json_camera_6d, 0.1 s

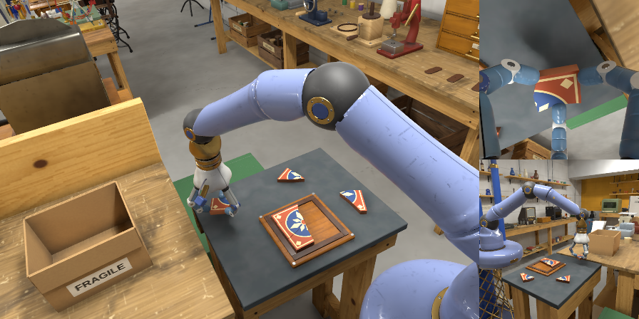R -51 122 899, 12 77 63, -73 -36 58, 45, tips 0 -31 133, 26 15 133, -26 15 133. Base. Camera 693, -12 -77 -63
{"arm": {"position": [-0.051, 0.122, 0.899], "rotation": [-0.670, 0.531, -0.520, -0.733, -0.358, 0.579], "gripper": 0.045, "thumb": [0.000, -0.031, 0.133], "index": [0.026, 0.015, 0.133], "middle": [-0.026, 0.015, 0.133]}, "base": [0.000, 0.000, 0.000]}

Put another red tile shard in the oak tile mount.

{"arm": {"position": [-0.025, 0.115, 0.893], "rotation": [-0.867, 0.390, -0.309, -0.482, -0.507, 0.715], "gripper": 0.030, "thumb": [0.000, -0.024, 0.130], "index": [0.016, 0.009, 0.128], "middle": [-0.017, 0.010, 0.128]}, "base": [0.000, 0.000, 0.000]}
